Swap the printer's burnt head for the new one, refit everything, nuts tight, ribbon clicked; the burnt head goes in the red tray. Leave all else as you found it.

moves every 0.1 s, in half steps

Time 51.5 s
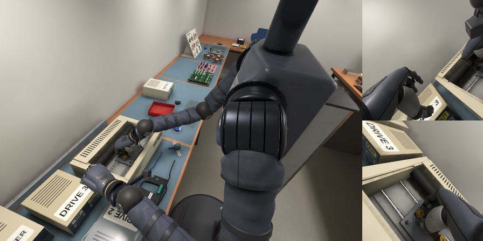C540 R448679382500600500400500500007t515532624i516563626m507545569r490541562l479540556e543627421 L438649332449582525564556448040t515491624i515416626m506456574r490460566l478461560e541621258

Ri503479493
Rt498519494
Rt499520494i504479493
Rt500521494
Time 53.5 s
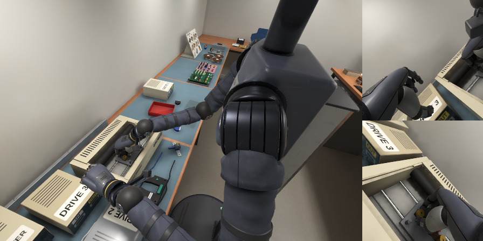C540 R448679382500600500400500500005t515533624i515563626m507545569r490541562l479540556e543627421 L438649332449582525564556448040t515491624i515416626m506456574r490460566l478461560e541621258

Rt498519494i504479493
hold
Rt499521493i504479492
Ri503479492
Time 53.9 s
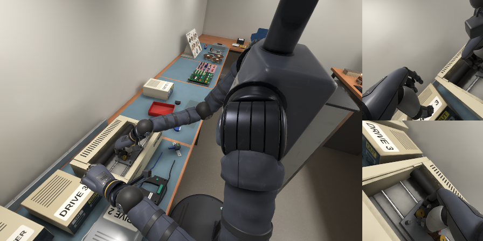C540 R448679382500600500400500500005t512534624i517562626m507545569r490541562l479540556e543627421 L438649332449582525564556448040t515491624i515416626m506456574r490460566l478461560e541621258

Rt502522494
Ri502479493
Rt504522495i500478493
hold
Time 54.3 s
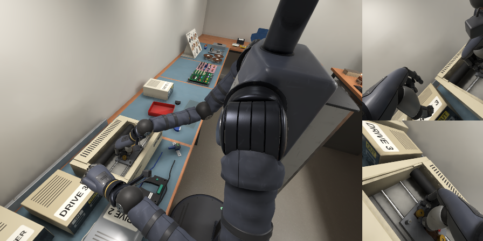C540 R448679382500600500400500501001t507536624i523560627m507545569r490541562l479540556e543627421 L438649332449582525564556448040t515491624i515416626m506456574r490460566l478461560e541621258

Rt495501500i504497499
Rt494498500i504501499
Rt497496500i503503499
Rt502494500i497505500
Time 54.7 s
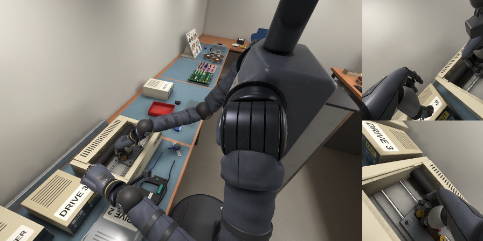C540 R448679382500600500400500501001t501536624i529559626m507545569r490541562l479540556e543627421 L438649332449582525564556448040t515491624i515416626m506456574r490460566l478461560e541621258

Rt510493500i491507500
Rt514494500i487506500
Rt512498500i490502500
Rt507506498i496493498
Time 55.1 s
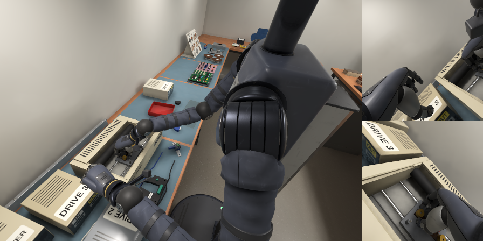C540 R448679382500600500400500500011t514529624i516566626m507545569r490541562l479540556e543627421 L438649332449582525564556448040t515491624i515416626m506456574r490460566l478461560e541621258

Rt503516496i501483496
Rt501521494i503478494
Rt497519494i503479494
hold
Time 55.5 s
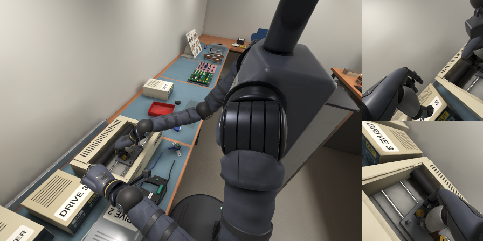C540 R448679382500600500400500500005t515533624i516562626m507545569r490541562l479540556e543627421 L438649332449582525564556448040t515491624i515416626m506456574r490460566l478461560e541621258

Rt498519493i504479492
Rt499520493
Rt500521494i503479492
Rt502522494
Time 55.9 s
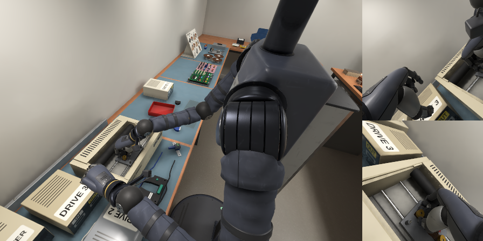C540 R448679382500600500400500500004t510534624i519561626m507545569r490541562l479540556e543627421 L438649332449582525564556448040t515491624i515416626m506456574r490460566l478461560e541621258

Ri501479492
Rt504522495i501479493
hold
Rt496502500i504497500
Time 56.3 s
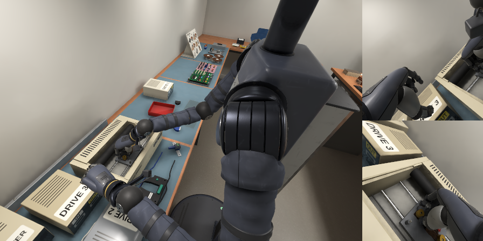C540 R448679382500600500400500501001t506537625i523560626m507545569r490541562l479540556e543627421 L438649332449582525564556448040t515491624i515416626m506456574r490460566l478461560e541621258

Rt495499499i506499499
Rt495498499i505500499
Rt500495500i500503499
Rt506493500i493506500
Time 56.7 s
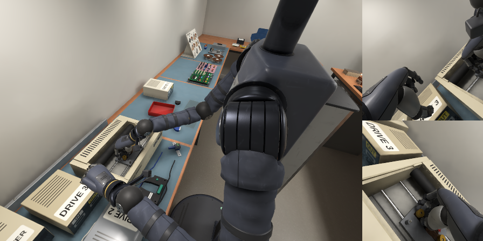C540 R448679382500600500400500501001t501536624i529559626m507545569r490541562l479540556e543627421 L438649332449582525564556448040t515491624i515416626m506456574r490460566l478461560e541621258

Rt512493500i488506500
Rt513495500i488504500
Rt509502499i493497499
Rt504512497i499488497
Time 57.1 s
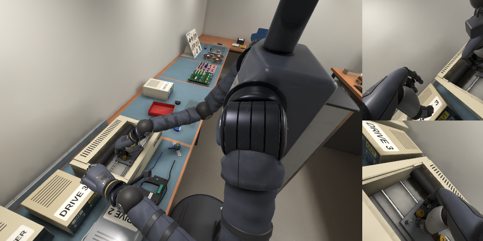C540 R448679382500600500400500500011t515529624i515565625m507545569r490541562l479540556e543627421 L438649332449582525564556448040t515491624i515416626m506456574r490460566l478461560e541621258

Rt502520495i503480495
Rt497519495i504479494
hold
Rt498519494i503480493
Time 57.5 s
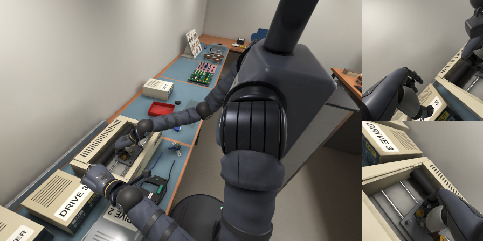C540 R448679382500600500400500500005t513534624i517562626m507545569r490541562l479540556e543627421 L438649332449582525564556448040t515491624i515416626m506456574r490460566l478461560e541621258

Ri502479492
Rt501520494
Rt502521494i502479492
Rt502522494
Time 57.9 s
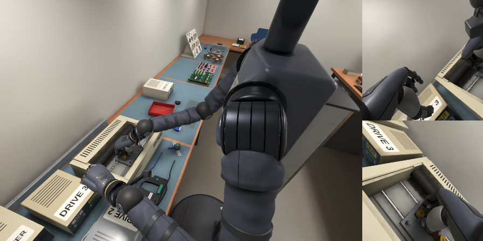C540 R448679382500600500400500500004t510534624i519562626m507545569r490541562l479540556e543627421 L438649332449582525564556448040t515491624i515416626m506456574r490460566l478461560e541621258

hold
Rt505522495i500479493
Rt496503500i504496500
Rt495500500i505498500
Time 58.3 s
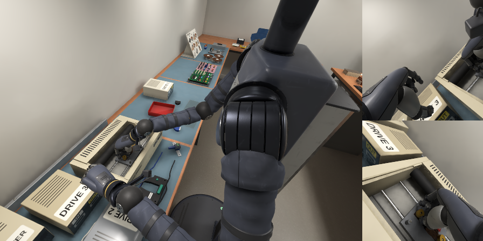C540 R448679382500600500400500501000t505538624i526559626m507545569r490541562l479540556e543627421 L438649332449582525564556448040t515491624i515416626m506456574r490460566l478461560e541621258

Rt495498499i504501499
Rt499496500i502502499
Rt504494500i496505499
Rt511493500i490507500
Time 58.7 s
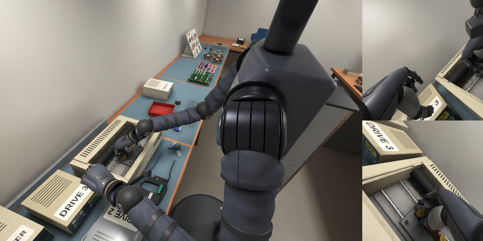C540 R448679382500600500400500500002t501535624i529560626m507545569r490541562l479540556e543627421 L438649332449582525564556448040t515491624i515416626m506456574r490460566l478461560e541621258

Rt514494500i487506500
Rt511498500i491501500
Rt506508498i497491498
Rt502517496i501482496
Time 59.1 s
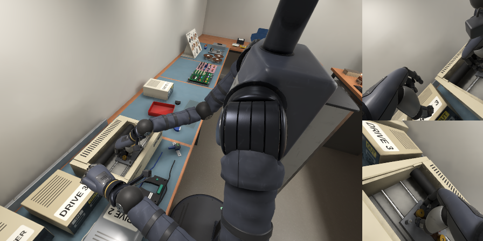C540 R448679382500600500400500500009t516531624i516565625m507545569r490541562l479540556e543627421 L438649332449582525564556448040t515491624i515416626m506456574r490460566l478461560e541621258

Rt501521494i503479494
Rt497518495i503479494
Rt497519494
Ri503479493
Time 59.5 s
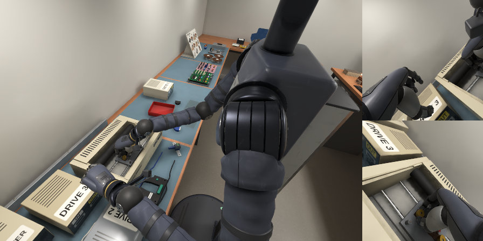C540 R448679382500600500400500500005t514533624i516562626m507545569r490541562l479540556e543627421 L438649332449582525564556448040t515491624i515416626m506456574r490460566l478461560e541621258

Rt499520493i503479492
Rt501521493i504479492
Rt501522494
Rt502523494
